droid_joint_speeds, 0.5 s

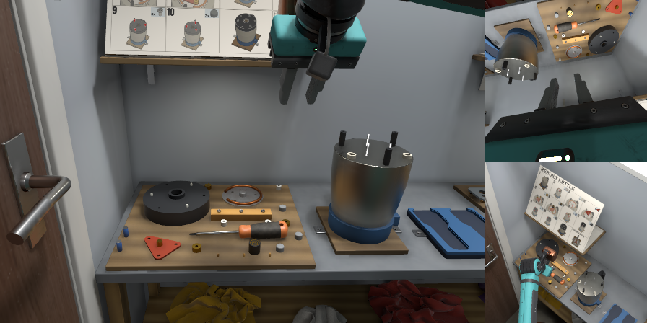R joints -57 -36 115 -20 72 37, 301 231 333, 53 21 -82, -36 93 0, 31. Base. Camera -226 185 451, 89 22 -41, 25 -97 3

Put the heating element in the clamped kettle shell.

[0.15, 0.25, 0.20, 0.00, -0.32, 0.16, 0.72, 0.000, 0.000, 0.000]
